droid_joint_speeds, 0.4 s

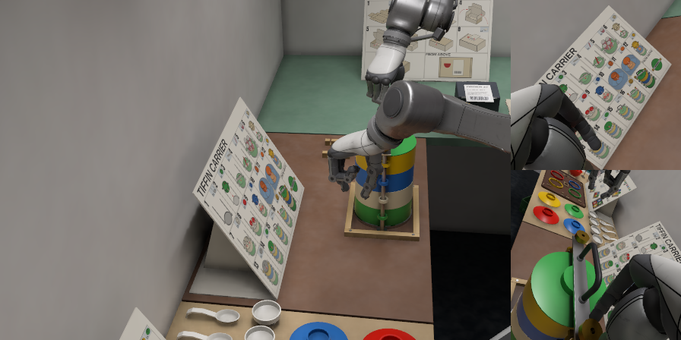R joints 101 66 -96 128 84 -36 26, 559 -77 244, 0 -1 -100, 46 89 0, 13, tips 15 29 134, 16 68 135, 7 49 68, -11 47 60. L joints 88 88 -87 127 75 -47 42, 606 294 262, 0 0 -100, -91 42 0, 13, tips 15 -30 134, 16 -72 135, 7 -47 80, -11 -44 71. Torso joints 701. Base. Camera 539 1319 950, 21 -82 -53, -98 -20 -7

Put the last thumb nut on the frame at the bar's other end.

[0.03, 0.01, 0.02, 0.00, 0.06, -0.02, -0.02, 1.00, 0.000, -0.001, -0.002, 0.000, 0.000, 0.000, 0.000, 0.000, 0.000, 0.000, 0.000, 0.000, 0.00, 0.00, 0.00, 0.00, 0.00, 0.00, 0.00, 0.88, 0.000, 0.000, 0.000, 0.000, 0.000, 0.000, 0.000, 0.000, 0.000, 0.000, 0.000, 0.000, 0.000, 0.000, 0.000, 0.000]
